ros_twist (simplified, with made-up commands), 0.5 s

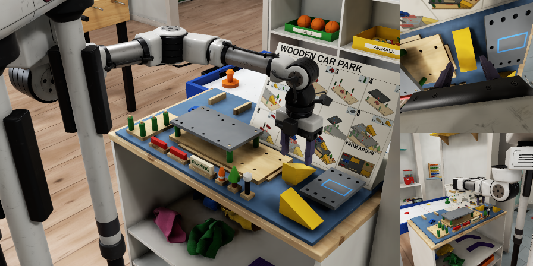R 406 -566 94, 0 0 -100, -59 -81 0, 62. Base. Camera -668 -538 757, 85 18 -49, 18 -98 -4

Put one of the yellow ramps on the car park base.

twist: {linear: {x: -0.001, y: 0.000, z: -0.090}, angular: {x: 0.00, y: 0.00, z: 0.00}}
gripper: {position: 0.062}
cmd_vel: {linear: {x: -0.001, y: 0.000}, angular: {z: 0.000}}
